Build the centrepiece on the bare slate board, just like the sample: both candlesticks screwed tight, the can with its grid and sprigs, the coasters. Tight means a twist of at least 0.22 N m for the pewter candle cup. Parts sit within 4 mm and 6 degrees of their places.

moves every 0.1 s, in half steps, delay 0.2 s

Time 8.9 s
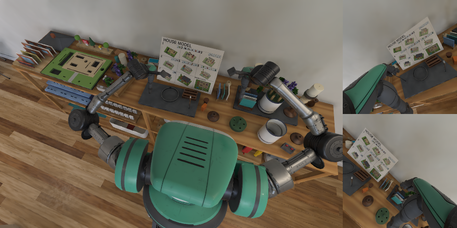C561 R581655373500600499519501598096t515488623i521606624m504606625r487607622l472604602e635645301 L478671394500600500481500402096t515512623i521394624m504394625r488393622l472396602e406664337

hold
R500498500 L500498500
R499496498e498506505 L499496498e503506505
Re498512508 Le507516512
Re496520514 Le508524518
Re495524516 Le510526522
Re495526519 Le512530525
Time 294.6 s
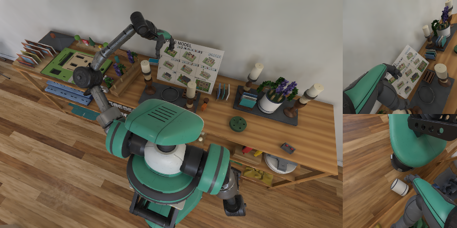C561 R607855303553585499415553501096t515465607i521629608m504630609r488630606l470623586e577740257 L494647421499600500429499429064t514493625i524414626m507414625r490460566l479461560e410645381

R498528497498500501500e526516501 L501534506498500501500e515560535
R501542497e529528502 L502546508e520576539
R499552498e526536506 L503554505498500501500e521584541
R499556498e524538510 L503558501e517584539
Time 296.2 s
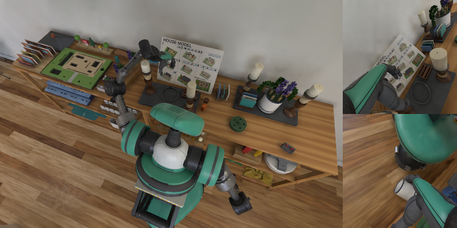C561 R607886302553585498415553501096t515465607i521629608m504630609r488630606l470623586e593764261 L495680422499600499429498429064t514493625i524414626m507414625r490460566l479461560e422694404

R500524504502500499500e538518511 L498518492e512530514
R501512506e532504512 L498506492
R501502506e519496510 L498496492
R502498503
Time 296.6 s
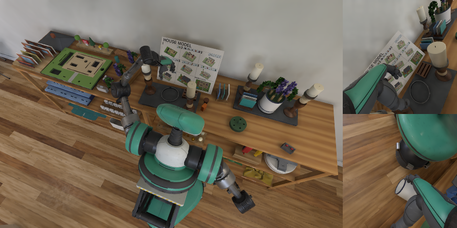C561 R607894303553585498415553501096t515465607i521629608m504630609r488630606l470623586e599769263 L495686422499600500429499429064t514493625i524414626m507414625r490460566l479461560e426704408

L499502498500500500500
hold
hold
R494502506502498499500
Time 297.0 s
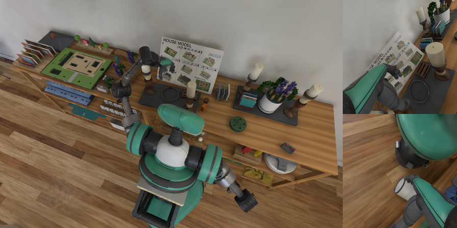C561 R607894304553585499415553501096t515465607i521629608m504630609r488630606l470623586e602769264 L494685420499600500429499429064t514493625i524414626m507414625r490460566l479461560e426704408

R486504512
R475508525503496496500
R467512535503494494500
R456516543503494494500
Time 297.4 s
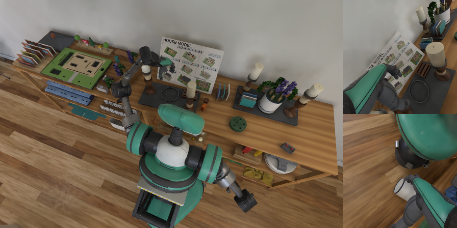C561 R606894305554584500416554501096t515465607i521629608m504630609r488630606l470623586e601770264 L495686420499600500429499429064t514493625i524414626m507414625r490460566l479461560e426704409

R450518546503494494500
R455522546503494494500
R462528538503494494500
R473534525503496496500
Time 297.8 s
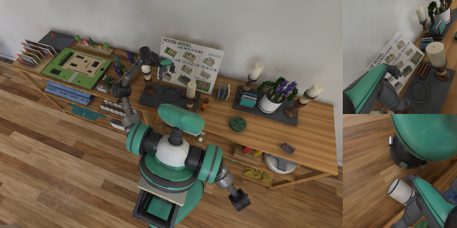C561 R598897314557582504418557499096t515465607i521629608m504630609r488630606l470623586e595777266 L495686421499600500429499429064t514493625i524414626m507414625r490460566l479461560e426704409

R481542515
R488548507502498499500
R494550501
R495546498
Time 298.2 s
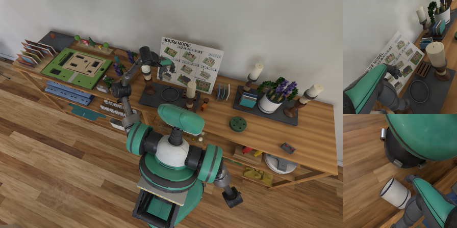C561 R592904320560580507420560497096t515465607i521629608m504630609r488630606l470623586e588785270 L495686421499600500429499429064t514493625i524414626m507414625r490460566l479461560e426704409

R497540499
R497530499
R498518501
R499508498
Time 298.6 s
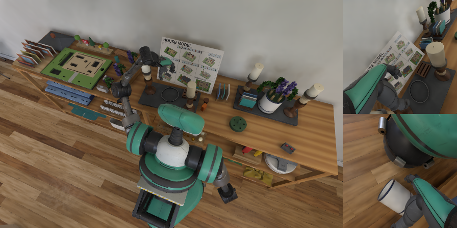C561 R591914320560580508420560497096t515465607i521629608m504630609r488630606l470623586e583791276 L495686421499600500429499429064t514493625i524414626m507414625r490460566l479461560e426704409

hold
hold
R500500500
hold
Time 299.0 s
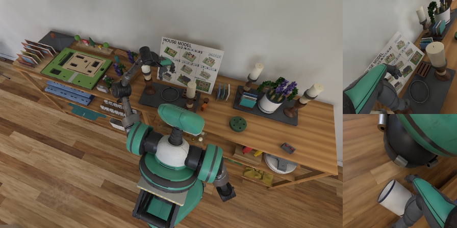C561 R591917320560580508420560497096t515465607i521629608m504630609r488630606l470623586e582792278 L495686421499600500429499429064t514493625i524414626m507414625r490460566l479461560e426704409

R500504500
R500510500 L500500500
R500512500
R500512500
R502510499
R503510501
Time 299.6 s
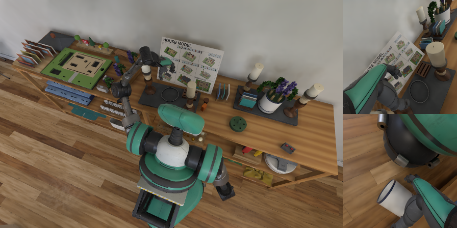C561 R591918320560580508420560497096t515465607i521629608m504630609r488630606l470623586e582793279 L495686421499600500429499429064t514493625i524414626m507414625r490460566l479461560e426704409

R501512502
R500512500
R500512500
R502510499
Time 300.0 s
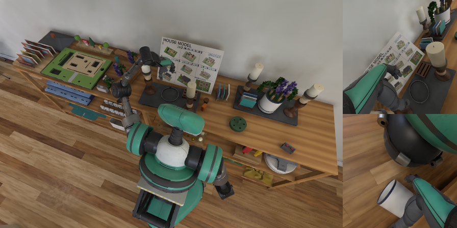C561 R591921320560580508420560497096t515465607i521629608m504630609r488630606l470623586e581794281 L495686421499600500429499429064t514493625i524414626m507414625r490460566l479461560e426704409

R500510500
R500512500
R501512502
R503510501
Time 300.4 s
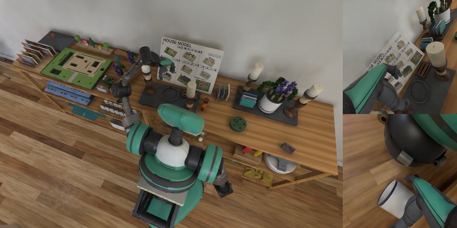C561 R591923320560580508420560497096t515465607i521629608m504630609r488630606l470623586e580795284 L495686421499600500429499429064t514493625i524414626m507414625r490460566l479461560e426704409

R502510499
R500512500
R501512502
R502512499
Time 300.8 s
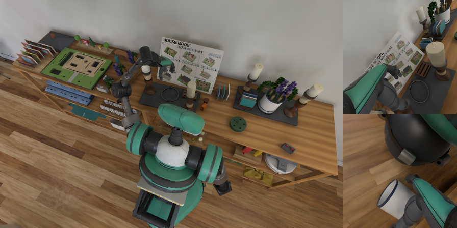C561 R592926320560580508420560497096t515465607i521629608m504630609r488630606l470623586e579796286 L495686421499600500429499429064t514493625i524414626m507414625r490460566l479461560e426704409

R502510499
R503510501
R503512501
R502512499
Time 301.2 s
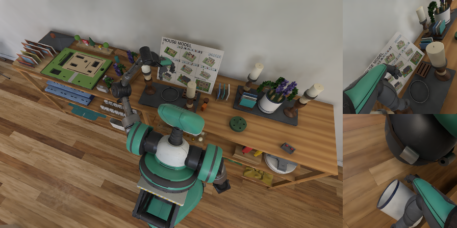C561 R592928320560580508420560497096t515465607i521629608m504630609r488630606l470623586e578798290 L495686421499600500429499429064t514493625i524414626m507414625r490460566l479461560e426704409

R503510501
R503510498
R503512501
R503512501
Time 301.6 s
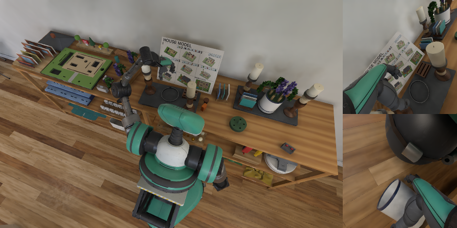C561 R592931320560580508420560497096t515465607i521629608m504630609r488630606l470623586e577799294 L495686421499600500429499429064t514493625i524414626m507414625r490460566l479461560e426704409

R503510501
R503510501
R504510500
R504510500
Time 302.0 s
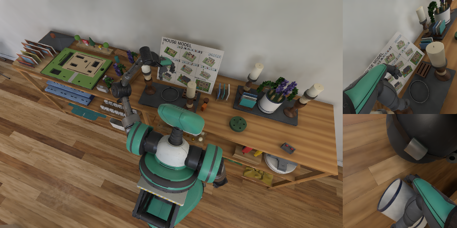C561 R593933320560580508420560497096t515465607i521629608m504630609r488630606l470623586e575800299 L495686421499600500429499429064t514493625i524414626m507414625r490460566l479461560e426704409

R504508500e481504540
Re485502534
R500502500e493500516
Re499502503
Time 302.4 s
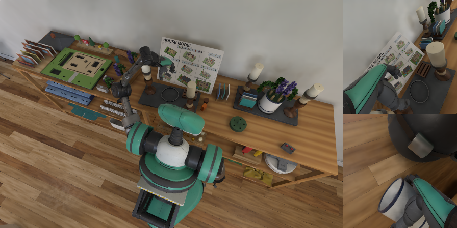C561 R594935320560580508420560497096t515465607i521629608m504630609r488630606l470623586e572801306 L495686421499600500429499429064t514493625i524414626m507414625r490460566l479461560e426704409

R500500500
hold
hold
hold
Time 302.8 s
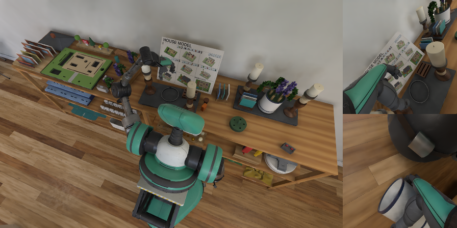C561 R594935320560580508420560497096t515465607i521629608m504630609r488630606l470623586e571801307 L495686421499600500429499429064t514493625i524414626m507414625r490460566l479461560e426704409

hold
Rt500503503i500496503m500496503r500496503l501496505
Rt500504504i500495504m500495504r500495504l502495506
Rt500504504i500495504m500495504r500495504l501495505
Rt500503503i500496504m500495504r500496504l501495505
